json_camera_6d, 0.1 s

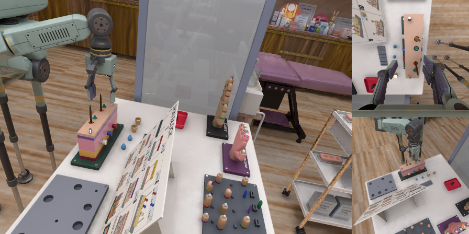R -255 -72 814, -14 83 54, -98 -19 4, 62. Camera 622, 14 -83 -53
{"arm": {"position": [-0.255, -0.072, 0.814], "rotation": [-0.140, 0.519, -0.843, -0.980, -0.193, 0.043], "gripper": 0.062}}

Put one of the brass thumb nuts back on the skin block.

{"arm": {"position": [-0.227, -0.099, 0.824], "rotation": [-0.138, 0.517, -0.845, -0.980, -0.193, 0.042], "gripper": 0.056}}
